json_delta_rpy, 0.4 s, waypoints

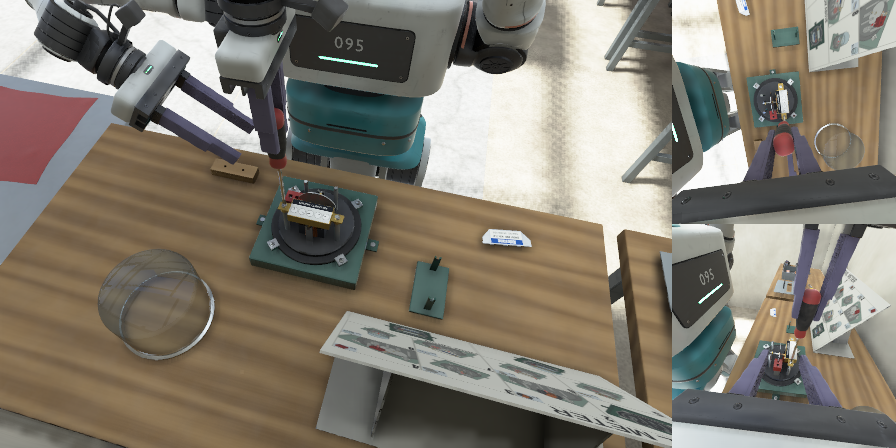R 325 -134 1107, 2 83 -56, 100 -3 0, 56. L 356 -61 1165, 0 0 -100, 100 1 0, 29. Base. Camera 747 111 1586, -53 -11 -84, -22 97 1

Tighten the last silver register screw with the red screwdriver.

{"right": {"position": {"x": -0.2, "y": -0.2, "z": -0.1}}, "left": {"position": {"x": 0.2, "y": -0.7, "z": 0.2}, "rotation": {"roll": -0.1, "pitch": -0.2, "yaw": 6.0}, "grip": 0.15}}
